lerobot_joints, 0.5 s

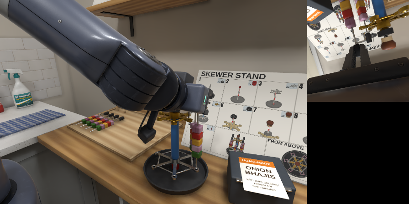R joints 59 28 100 86 53 -121, 461 -330 1140, 91 3 -42, -3 100 0, 13. Torso joints 579. Base. Camera 103 -505 1272, 72 63 -30, 64 -76 -5
{"j1.pos": 59.3, "j2.pos": 28.4, "j3.pos": 100.2, "j4.pos": 85.9, "j5.pos": 52.6, "j6.pos": -120.6, "grip.pos": 12, "t1.pos": 579.0, "forward.pos": 0.0, "left.pos": 0.0, "turn_left.pos": 0.0}

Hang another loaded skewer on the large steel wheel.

{"j1.pos": 59.2, "j2.pos": 31.0, "j3.pos": 101.2, "j4.pos": 88.7, "j5.pos": 52.4, "j6.pos": -125.1, "grip.pos": 6, "t1.pos": 579.1, "forward.pos": 0.1, "left.pos": 0.2, "turn_left.pos": 0.0}
